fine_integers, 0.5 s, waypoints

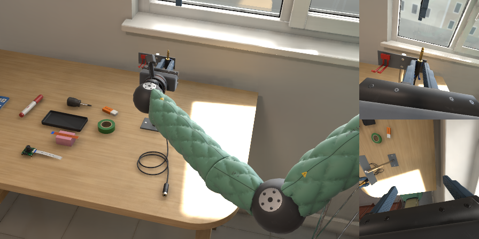R 777 -365 1223, -1 0 -100, 0 -100 0, 110. L 780 -117 1092, -9 -100 -2, -100 9 -1, 19. Camera 601 1125 1831, 8 -79 -61, -99 -14 5
77684,-36498,122295,31409,-40,-111,11000,78044,-11719,109243,11529,-12718,11367,1898

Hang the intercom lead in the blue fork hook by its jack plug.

77654,-36464,122333,31418,-43,-89,11000,78761,-3971,109412,11526,-12699,11369,5898
